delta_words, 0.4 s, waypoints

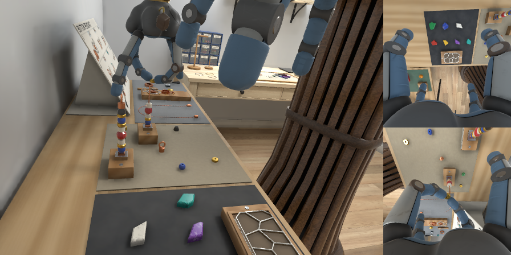R -77 159 589, 1 100 0, -86 1 51, 11, tips 0 -15 162, 121 0 174, 0 15 162, -122 0 175. L 89 27 222, -12 99 -3, -83 -8 55, 195, tips 0 110 179, 110 0 179, 0 -110 179, -110 0 179. Camera 319, 5 42 91, 99 -12 0

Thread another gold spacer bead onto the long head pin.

R left 7 down 5 tipaway 0 close 11t500502499i500500500m500496497r500500500 L right 0 tipaway 0
